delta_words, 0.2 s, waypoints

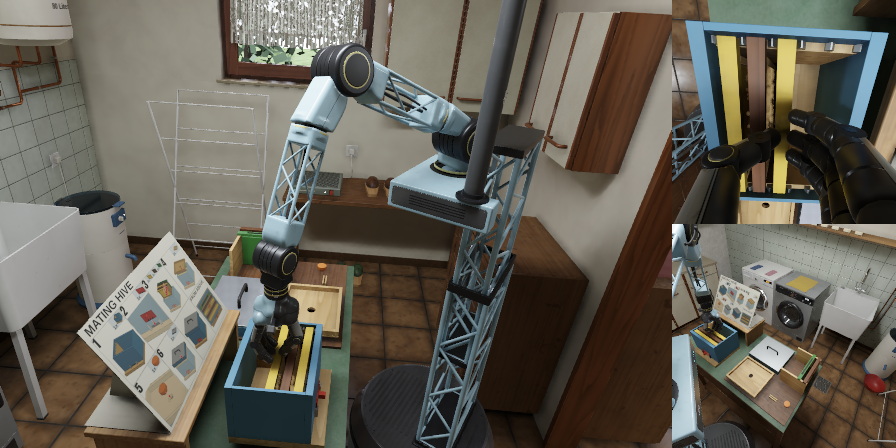R -111 798 850, 1 100 -1, -100 1 6, 7, tips 0 -16 175, 30 14 178, 0 14 178, -30 14 178. Camera 1012, 2 45 89, 100 -6 0

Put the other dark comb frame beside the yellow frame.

R left 1 up 25 away 4 cw 1 open 4t500498500i500502500m500502500r500502500
